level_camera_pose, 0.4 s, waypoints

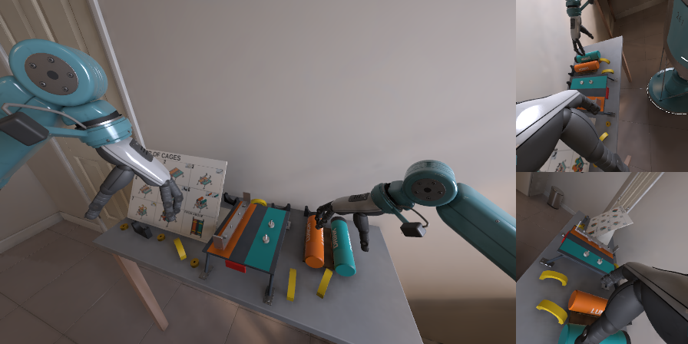R 214 356 318, -1 100 0, -75 0 66, 96, tips 15 -13 123, 23 102 126, 6 106 125. L -221 217 239, -38 91 -19, -81 -42 -40, 96, tips 15 13 123, 17 -106 124, 5 -106 125. Base. Head -1 28. Camera 1303, 0 48 88, 100 0 0
R553589330499600500425500566096t500500500i500500500m500500500 L445554310462591481419458460096t500500500i500500500m500500500 B500500500 E500500

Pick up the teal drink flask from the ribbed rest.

R556587333499600500421500562077t500517502i500491500m500488500 L445554310462591481419458460092t500492503i501500500m501502500
